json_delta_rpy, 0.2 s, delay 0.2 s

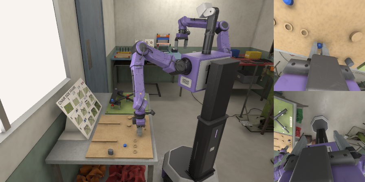R 356 -37 464, 0 0 -100, 0 -100 0, 94. L -18 580 28, 1 0 -100, 95 -32 0, 17. Base. Camera -743 992 702, 80 -43 -41, -47 -88 1

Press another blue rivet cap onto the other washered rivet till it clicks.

{"left": {"position": {"x": 44.7, "y": -6.0, "z": 8.8}, "grip": 0.00}}
